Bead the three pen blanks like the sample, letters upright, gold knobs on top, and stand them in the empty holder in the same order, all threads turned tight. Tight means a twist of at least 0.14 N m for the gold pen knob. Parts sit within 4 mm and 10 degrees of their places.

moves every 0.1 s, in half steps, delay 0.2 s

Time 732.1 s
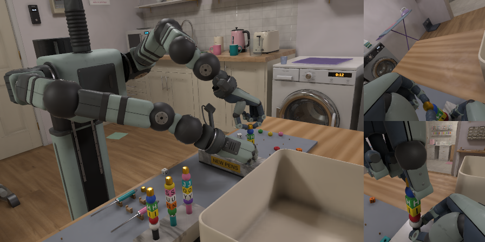C518 R539586420546567558578500438002t513527604i513547606m506537553r492536547e428534410 L541567421507597475404500472006t514478591i516455592m505463562r492466556e489504485

hold
Lt501490496i501511494m500500497r500500498
L497496504500512500500m500500497r500500498
L500496504500536500500r500500498
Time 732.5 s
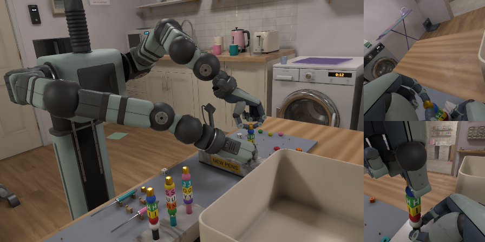C518 R539586420546567558578500438002t513527604i513547606m506537553r492536547e428534410 L541567421507597475404500472003t514475590i519454592m505463560r492466553e489504485

L502496504500562500500
L502498504498582501500t502490495m500500497r500500498
L498498501498594501500
L497498499498598501500
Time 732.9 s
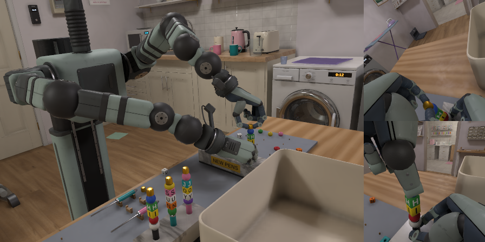C518 R539586420546567558578500438002t513527604i513547606m506537553r492536547e428534410 L541566421501597475400500496003t514475591i516454592m505463557r492466551e495499493

L497498499499598503500i502510493m500499498r500499498
L496498500499600503500
Rt501509498 L496498500498598501500
L496498500498600501500
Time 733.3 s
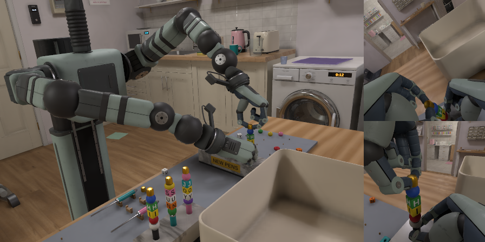C518 R539586420546567558578500438002t513527604i513546606m506537553r492536547e428534410 L541566421484597480421500561003t515474591i516454593m505463554r492466549e507497510

L494498501498592501500t500492496r500499499
L492498502500576500500
L492498502500552500500t500496498i501506497
L493500503501526502500t501500500i500501500r500501501
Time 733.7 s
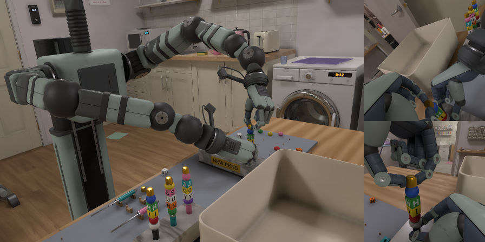C518 R540586420546567558578500438002t513527605i513546606m506537553r492536547e428534410 L541567420475597494478501598003t515474591i516453592m505462553r492465548e512505509

Lt500501500i500499500r500501501
hold
L495498503t500501500i500499500
Lt500502500i500499500
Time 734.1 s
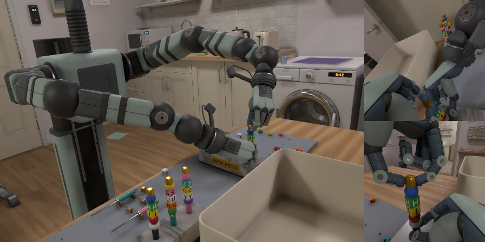C518 R539586420546567558578500438002t513527605i513546606m506537553r492536547e428534410 L540567420474597500502500600005t515475591i516452593m505462553r492465548e511511504

Lt500506500i500495499
Lt499508500i499489498m500501504r500501503
Lm500500505r500501505
Lt499503500m500500505
